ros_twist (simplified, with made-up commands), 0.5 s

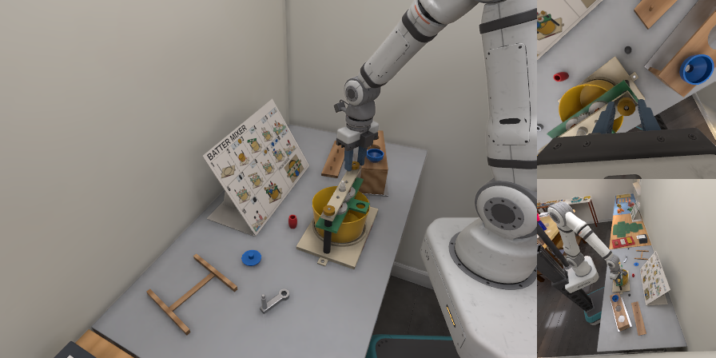R 311 -310 174, 0 0 -100, -82 -58 0, 38. Base. Camera 469 514 741, 9 -80 -60, -100 -7 -7

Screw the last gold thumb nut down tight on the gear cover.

twist: {linear: {x: 0.000, y: 0.000, z: -0.001}, angular: {x: 0.00, y: 0.00, z: 2.10}}
gripper: {position: 0.038}
cmd_vel: {linear: {x: 0.000, y: 0.000}, angular: {z: 0.000}}
